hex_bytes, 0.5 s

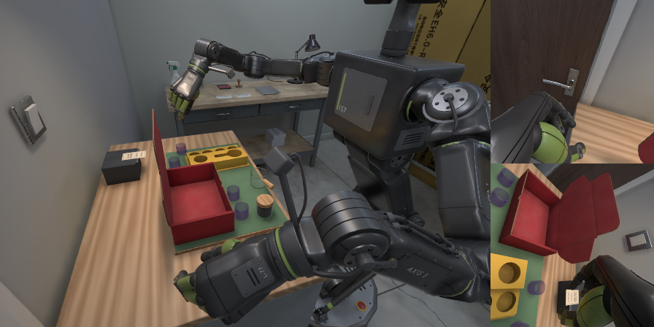R -204 296 758, -36 92 12, -24 3 -97, 19, tips 15 23 125, 15 70 125, 6 44 74, -10 40 66, -22 39 60. L -68 318 208, -54 67 51, 69 0 73, 14, tips 15 -26 124, 15 -67 125, 6 -44 75, -10 -40 66, -21 -39 59. Base. Camera 502, 1 54 84, 100 -2 0

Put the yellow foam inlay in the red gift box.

B387489397C5A6344ECDF800800800800800800800800800800800800800800800800800800800800800D94800800800800800800800800800800800800800800800800800800
